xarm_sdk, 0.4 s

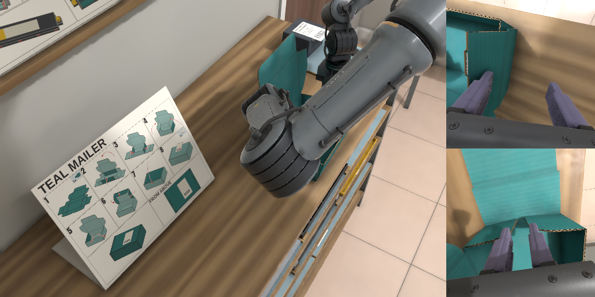R 316 -160 934, 1 0 -100, -100 -2 -1, 27. L 298 154 970, 1 -33 -94, -2 94 -33, 80. Base. Camera -25 941 1872, 38 -58 -72, -84 -55 -1
right.set_servo_cartesian([316.1, -159.8, 933.6, -179.6, -0.1, -88.7])
right.set_gripper_position(242)
left.set_servo_cartesian([298.2, 154.1, 970.1, -160.8, 0.3, -178.6])
left.set_gripper_position(723)
base.move(0.0, 0.0, 0.0)

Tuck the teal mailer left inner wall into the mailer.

right.set_servo_cartesian([313.9, -156.0, 920.0, -179.7, 0.0, -88.6])
right.set_gripper_position(116)
left.set_servo_cartesian([299.0, 104.6, 945.3, -159.9, 0.0, -178.6])
left.set_gripper_position(724)
base.move(-0.1, 0.0, 0.0)
